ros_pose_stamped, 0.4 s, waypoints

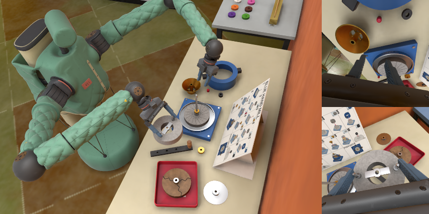R 768 -226 265, 69 -13 -72, -19 -98 0, 108. L 804 172 139, -18 -33 -93, 86 -50 0, 48. Base. Camera 1124 -789 1288, -33 50 -80, 91 40 -12
right_pose: {position: {x: 0.7685, y: -0.2263, z: 0.2646}, orientation: {x: 0.922, y: -0.089, z: 0.375, w: 0.036}}
right_gripper: {position: 0.1076}
left_pose: {position: {x: 0.8043, y: 0.1716, z: 0.1395}, orientation: {x: 0.851, y: 0.489, z: -0.164, w: 0.097}}
left_gripper: {position: 0.0477}
base: {forward: 0.0000, left: 0.0000, turn_left: 0.000}

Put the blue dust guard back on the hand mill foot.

right_pose: {position: {x: 0.8036, y: -0.0829, z: 0.3074}, orientation: {x: 0.924, y: -0.017, z: 0.382, w: 0.008}}
right_gripper: {position: 0.0976}
left_pose: {position: {x: 0.7888, y: 0.2523, z: 0.1283}, orientation: {x: 0.943, y: 0.329, z: -0.048, w: 0.017}}
base: {forward: 0.0000, left: -0.0001, turn_left: 0.000}
